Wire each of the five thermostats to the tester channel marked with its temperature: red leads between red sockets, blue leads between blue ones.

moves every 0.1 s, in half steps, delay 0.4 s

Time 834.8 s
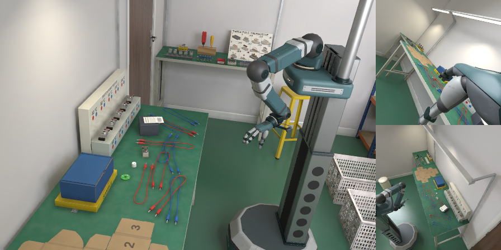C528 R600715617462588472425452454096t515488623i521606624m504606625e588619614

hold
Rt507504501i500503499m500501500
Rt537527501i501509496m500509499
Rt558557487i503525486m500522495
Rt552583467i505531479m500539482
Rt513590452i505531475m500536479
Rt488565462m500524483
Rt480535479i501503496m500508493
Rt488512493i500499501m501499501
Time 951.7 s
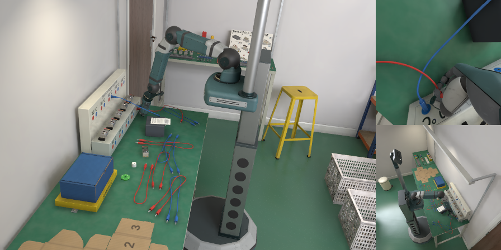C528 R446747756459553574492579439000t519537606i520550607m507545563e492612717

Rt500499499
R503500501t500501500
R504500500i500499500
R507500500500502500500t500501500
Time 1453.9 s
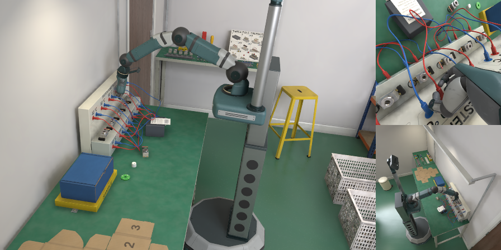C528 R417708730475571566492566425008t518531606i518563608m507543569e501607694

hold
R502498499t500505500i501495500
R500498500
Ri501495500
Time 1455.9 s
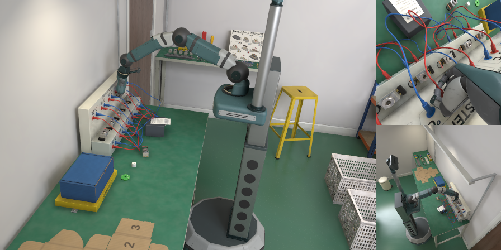C528 R416708730476571566490566425000t520538604i520552606m507543568e501608694

R502496496m500501498
hold
hold
R500498500
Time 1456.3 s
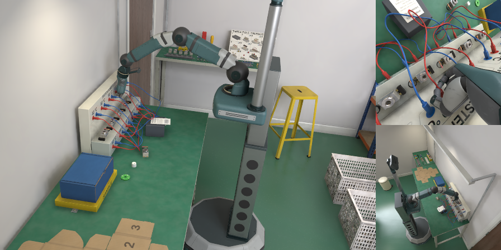C528 R416708730475571566490566425000t520538605i520552607m507543565e501607694

hold
Rt501516491m500501499
R499498498t500510494i501491493m500500502
Rt499499499i499504499m500500506
Rt499490501i498513500m499499511
Rt498489502i496514501
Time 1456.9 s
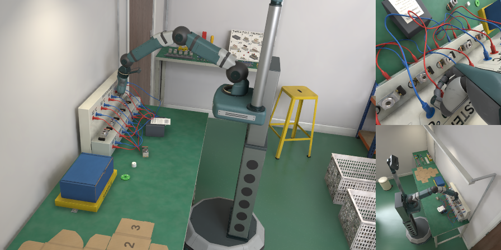C528 R417708730476571566490566425000t519538605i520552607m507544564e502606694

Rt498488502i497512501
Rt499495501i499505501
Rt500499500i500501500
Ri500499500
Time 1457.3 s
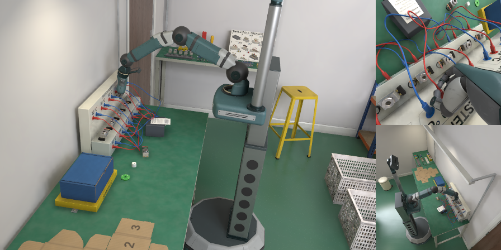C528 R416708730476571566490566425003t518533606i519560607m506544571e502606694

R504500500
R507500500
hold
R503500501
hold
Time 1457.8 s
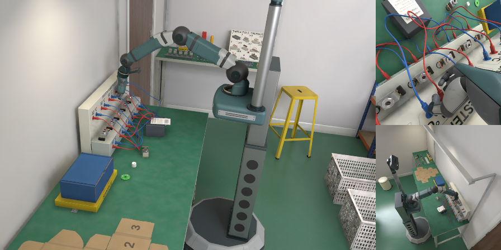C528 R416708730476571566490566425014t517526607i517567608m506544574e502606694

hold
R507490489t499494500i499506500
R513476480500498500500t499493500i499507500
R518462480
R522452486500498500500
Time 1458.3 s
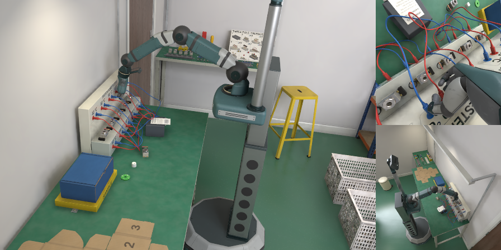C528 R417708730476571566490566425014t517527607i517567608m506544574e502605694

R525438491
R532426494
R545414493500502500500
R557408493
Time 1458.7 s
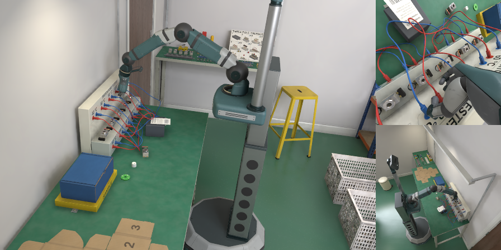C528 R420704727475571566490566425023t516521607i516573608m506544574e504600692

R561410493
R557420493499502498500
R546436495
R536452497499502498500
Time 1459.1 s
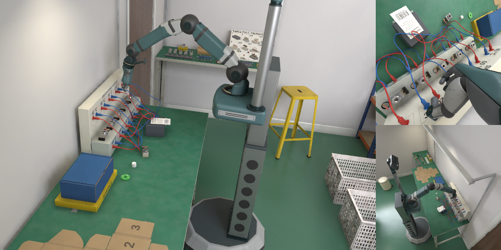C528 R426689725474571566490566425024t516520607i516574608m506544574e512588690

R521472499
hold
R501500502
hold
